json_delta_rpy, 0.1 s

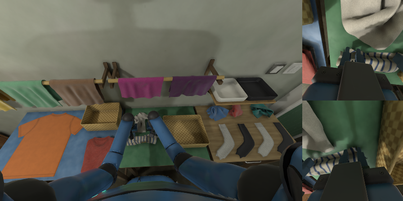R 476 -40 812, -6 0 -100, -1 -100 0, 28. L 469 123 812, -5 0 -100, 0 -100 0, 21. Base. Head -3 52. Camera 106 -4 1684, 62 -3 -78, -5 -100 0

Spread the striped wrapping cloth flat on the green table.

{"right": {"position": {"x": 0.0, "y": 0.0, "z": -0.6}}, "left": {"position": {"x": 0.1, "y": -0.2, "z": -0.5}, "rotation": {"roll": 0.0, "pitch": -0.5, "yaw": 0.0}}}
